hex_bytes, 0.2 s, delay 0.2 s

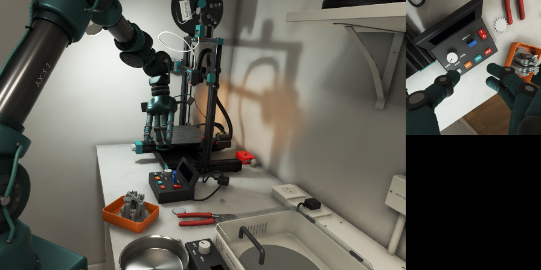R -93 314 900, 20 95 -25, -14 -22 -96, 36, tips 0 -28 144, 35 103 129, 12 26 146, -12 26 146, -35 103 129. Camera 493, 3 30 95, 100 -9 0

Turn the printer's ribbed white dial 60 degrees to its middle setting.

79B75E90E7C183B95BB6C800800800800800800800800800800800800800800800
